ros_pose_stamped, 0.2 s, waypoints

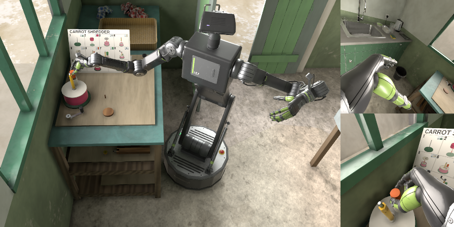R 329 -783 216, 53 -44 -73, -64 -77 0, 13, tips 14 27 124, 15 66 125, 6 45 62, -10 43 56, -22 41 51. L 232 414 456, 12 -86 -50, -99 -14 1, 96, tips 15 12 123, 21 -106 124, 4 -106 125, -13 -107 122, -28 -104 102. Base. Camera 1363 412 1575, -58 -28 -77, -47 88 3
right_pose: {position: {x: 0.3290, y: -0.7829, z: 0.2156}, orientation: {x: 0.873, y: -0.317, z: 0.348, w: 0.126}}
right_gripper: {position: 0.0132}
right_thumb: {thumb_x: 0.0142, thumb_y: 0.0272, thumb_z: 0.1241}
right_index: {index_x: 0.0148, index_y: 0.0662, index_z: 0.1250}
right_middle: {middle_x: 0.0064, middle_y: 0.0447, middle_z: 0.0624}
right_ring: {ring_x: -0.0103, ring_y: 0.0428, ring_z: 0.0557}
right_little: {little_x: -0.0218, little_y: 0.0414, little_z: 0.0511}
left_pose: {position: {x: 0.2322, y: 0.4142, z: 0.4564}, orientation: {x: 0.655, y: -0.566, z: 0.375, w: 0.331}}
left_gripper: {position: 0.0960}
left_thumb: {thumb_x: 0.0150, thumb_y: 0.0120, thumb_z: 0.1231}
left_index: {index_x: 0.0211, index_y: -0.1057, index_z: 0.1242}
left_middle: {middle_x: 0.0040, middle_y: -0.1062, middle_z: 0.1253}
left_ring: {ring_x: -0.0126, ring_y: -0.1069, ring_z: 0.1215}
left_little: {little_x: -0.0281, little_y: -0.1044, little_z: 0.1022}
base: {forward: 0.0000, left: 0.0000, turn_left: 0.000}

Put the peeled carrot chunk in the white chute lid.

right_pose: {position: {x: 0.3287, y: -0.7821, z: 0.2103}, orientation: {x: 0.871, y: -0.317, z: 0.355, w: 0.128}}
right_gripper: {position: 0.0000}
right_thumb: {thumb_x: 0.0150, thumb_y: 0.0372, thumb_z: 0.1219}
right_index: {index_x: 0.0163, index_y: 0.0564, index_z: 0.1225}
right_middle: {middle_x: 0.0064, middle_y: 0.0447, middle_z: 0.0623}
right_ring: {ring_x: -0.0106, ring_y: 0.0428, ring_z: 0.0558}
right_little: {little_x: -0.0212, little_y: 0.0409, little_z: 0.0516}
left_pose: {position: {x: 0.2321, y: 0.4143, z: 0.4564}, orientation: {x: 0.655, y: -0.566, z: 0.375, w: 0.331}}
base: {forward: 0.0001, left: 0.0001, turn_left: 0.000}
